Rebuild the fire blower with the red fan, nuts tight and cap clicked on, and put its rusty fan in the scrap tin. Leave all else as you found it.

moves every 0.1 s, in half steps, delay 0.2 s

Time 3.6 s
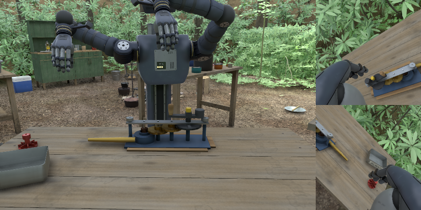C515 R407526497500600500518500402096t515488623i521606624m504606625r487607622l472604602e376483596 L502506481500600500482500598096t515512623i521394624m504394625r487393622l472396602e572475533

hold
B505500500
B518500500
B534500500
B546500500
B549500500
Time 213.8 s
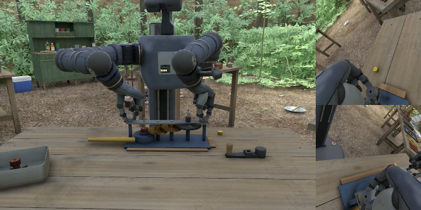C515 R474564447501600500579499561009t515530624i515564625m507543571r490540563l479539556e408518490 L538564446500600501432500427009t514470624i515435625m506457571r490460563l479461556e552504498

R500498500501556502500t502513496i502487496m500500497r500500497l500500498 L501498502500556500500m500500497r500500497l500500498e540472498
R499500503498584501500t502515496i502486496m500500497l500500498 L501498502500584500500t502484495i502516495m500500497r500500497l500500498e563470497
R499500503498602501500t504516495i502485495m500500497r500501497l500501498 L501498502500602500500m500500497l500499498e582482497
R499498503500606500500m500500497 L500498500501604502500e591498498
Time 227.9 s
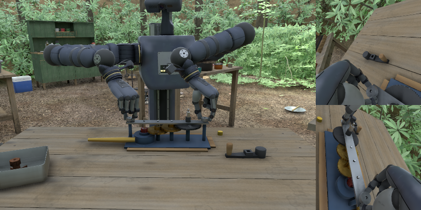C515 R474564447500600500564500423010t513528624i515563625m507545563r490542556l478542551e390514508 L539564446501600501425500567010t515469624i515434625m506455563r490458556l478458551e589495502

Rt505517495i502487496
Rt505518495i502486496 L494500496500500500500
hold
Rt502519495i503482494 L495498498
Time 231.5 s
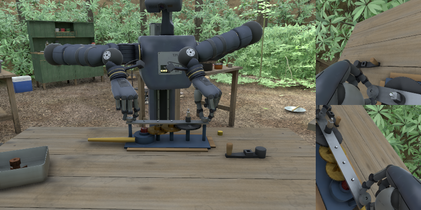C515 R474564447500600500549500413001t501534624i527555625m507545569r490542562l479541556e391514507 L539564446501600501438500579008t514468624i515435625m506455563r490457556l478458551e592494503

Rt516513497i493488494
Rt517514496i494488493
Rt517515495i494487493
Rt518517495
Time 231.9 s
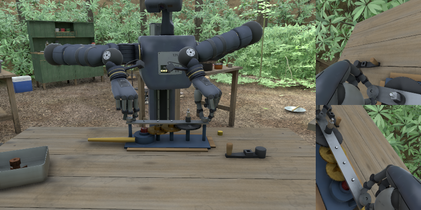C515 R474564447500600500550500413004t502532624i523557625m507545569r490542562l479541556e391514507 L539564446500600501438500579008t514468624i515435625m506455563r490457556l478458551e592494503

Rt517517494
Rt517519494i500485494
Rt512499501i497503501
Rt512496501i497506501
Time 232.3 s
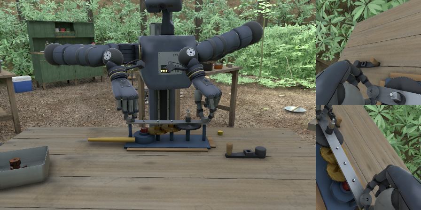C515 R475564447500600500550500413008t504529623i518559625m507545569r490542562l479541556e391514507 L539564446500600501438500579008t514468624i515435625m506455563r490457556l478458551e592494503

Rt511496500i497507500
Rt501498500i502504500
Rt491501500i508500500
Rt486505500i513495500
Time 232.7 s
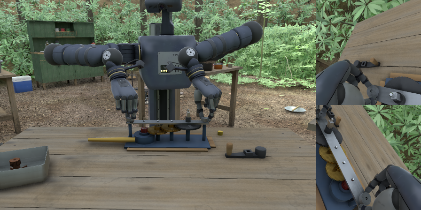C515 R474564447500600500549500413016t514525624i516566625m507545569r490542562l479541556e391514507 L539564446500600501438500579008t514468624i515435625m506455563r490457556l478458551e592494503

Rt486508500i512492500
Rt494509500i506492499
Rt505512499i498489497
Rt512515498i492485495
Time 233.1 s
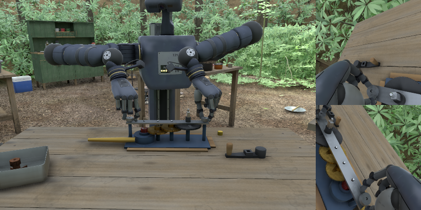C515 R474564447500600500549500413005t498531624i530559625m507545569r490542562l479541556e391514507 L539564446500600501438500579008t514468624i515435625m506455563r490457556l478458551e592494503

Rt514516497i492485494
Rt516511499i494488496
Rt515511498
Rt516512497i494488494
Rt515513496
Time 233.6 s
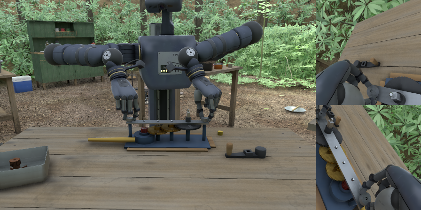C515 R474564447500600500549500413002t502533625i527556625m507545569r490542562l479541556e391514507 L539564446501600501438500579008t514468624i515435625m506455563r490457556l478458551e592494503

Rt516515495i494487493
Rt516516495i494487494
Rt517517495
Rt517518495
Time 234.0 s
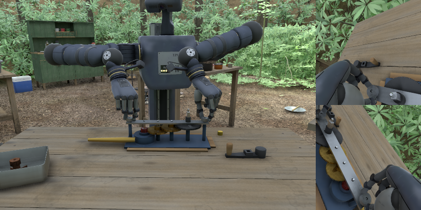C515 R474564447500600500550500413005t503531624i523558625m507545569r490542562l479541556e391514507 L539564446500600501438500579008t514468624i515435625m506455563r490457556l478458551e592494503

hold
Rt512497500i497505500
Rt513494500i497508500 Lt502487496
Rt509496501i499506500
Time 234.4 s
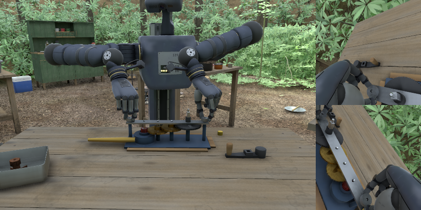C515 R475564447500600500550500413007t503530623i518559625m507545569r490542562l479541556e391514507 L539564446500600501438500579008t514468624i515435625m506455563r490457556l478458551e592494503

Rt497499500i506502500
Rt488503500i512497500
Rt485507500i513493500
Rt490509500i508492500
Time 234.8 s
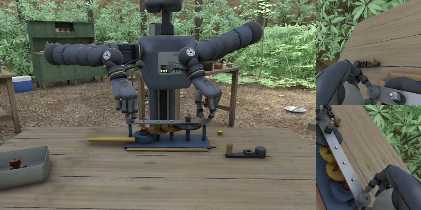C515 R474564447500600500549500413016t510524624i520566625m507545569r490542562l479541556e391514507 L539564446500600501438500579008t514468624i515435625m506455563r490457556l478458551e592494503

Rt500511500i500490499
Rt510514499i494486496
Rt514516497i492484494
Rt516511499i494488496
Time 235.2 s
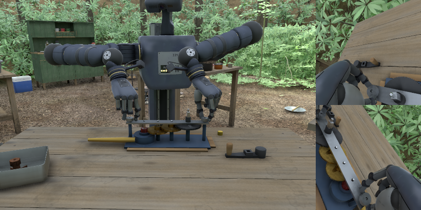C515 R474564447500600500549500413002t499534624i529556625m507545569r490542562l479541556e391514507 L539564446501600501438500579008t514468624i515435625m506455563r490457556l478458551e592494503

Rt515511498i493488495
Rt515512497i493488494
Rt516513496
Rt516515495i495487493
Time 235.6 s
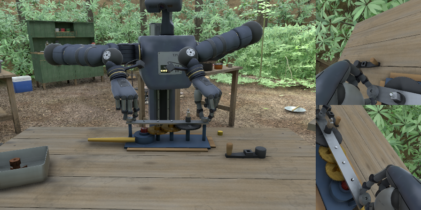C515 R474564447500600500549500413003t502532624i525556625m507545569r490542562l479541556e391514507 L539564446501600501438500579008t514468624i515435625m506455563r490457556l478458551e592494503

Rt516516495i495487493
Rt516517495
Rt517518495
Ri499485494
